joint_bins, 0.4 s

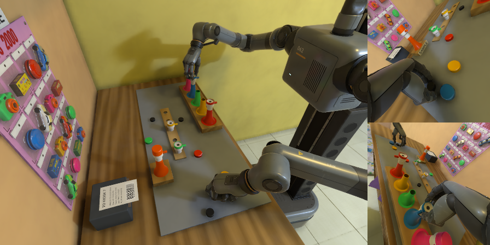R joints 13 66 2 121 85 -77 -9, 517 -289 154, -2 3 -100, 71 71 1, 25, tips 17 27 123, 26 69 124, 6 68 124, -14 43 56. L joints 6 66 -13 117 64 -58 2, 540 313 27, 0 1 -100, -86 50 0, 33, tips 17 -22 124, 26 -72 125, 6 -72 125, -13 -40 67. Torso joints 623. Base. Camera 702 615 626, -10 -75 -65, -99 16 -3

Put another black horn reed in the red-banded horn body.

128 128 127 128 127 129 128 26 128 128 128 128 128 128 128 128 128 128 128 128 128 127 127 127 127 129 127 89 128 128 128 128 128 128 128 128 128 128 128 128 128 128 128 128
